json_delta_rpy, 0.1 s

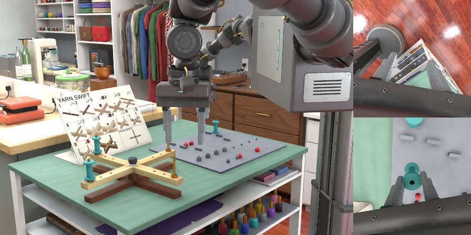R 178 -814 120, 0 -1 -100, -86 50 0, 32. L 401 259 336, 0 0 -100, 96 -27 0, 60. Base. Camera 509 1138 600, -10 -97 -24, -99 11 -1

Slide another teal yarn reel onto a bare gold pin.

{"right": {"position": {"x": 8.9, "y": 18.9, "z": 8.7}, "grip": 0.00}}
